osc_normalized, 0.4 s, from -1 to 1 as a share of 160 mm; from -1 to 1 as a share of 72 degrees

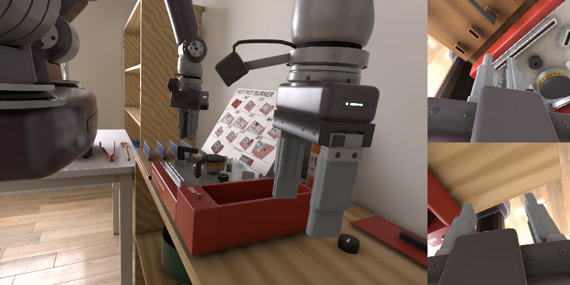R 350 -313 149, 0 0 -100, -26 -97 0, 69. L 378 151 128, -1 -1 -100, 56 -83 0, 18. Base. Camera 158 -492 262, 41 88 -22, 91 -41 7

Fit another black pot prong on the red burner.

[0.000, 0.000, 0.000, 0.000, 0.000, 0.000, -0.47, 0.087, 0.185, -0.062, 0.008, 0.001, 0.510, 0.55, 0.000, 0.000, 0.000]
